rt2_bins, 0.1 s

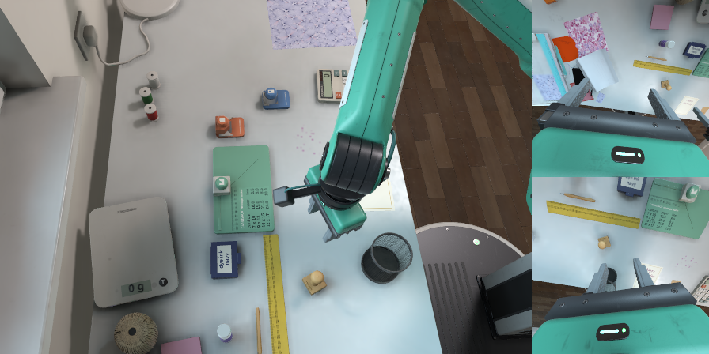R 548 -58 949, 6 2 -100, 36 -93 0, 48. L 638 273 1059, 0 0 -100, 0 -100 0, 110. Camera 687 216 1694, -5 -44 -90, -100 6 3

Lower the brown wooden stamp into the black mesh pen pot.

0 125 140 115 128 128 132 144 128 128 128 128 128 128 0
